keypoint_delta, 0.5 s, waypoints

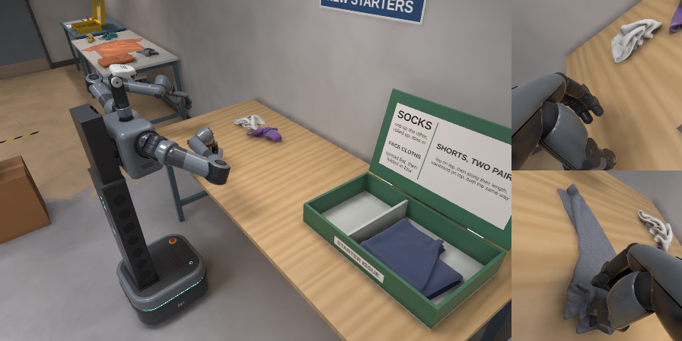R -313 1032 1674, -1 100 -1, 8 1 100, 1, tips 17 44 121, 25 61 124, 6 61 124, -13 55 121. L -494 892 2030, 0 100 0, -74 0 -68, 47, tips 16 -15 124, 26 -78 125, 6 -78 124, -15 -78 121. Base. Camera 1076, -3 56 83, 100 6 0

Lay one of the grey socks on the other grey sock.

R639501436507500505496500495t505531482i498477490m500488495r500500500 L500500500497500498503500504t500500500i500500500m500500500r500500500 B500500500
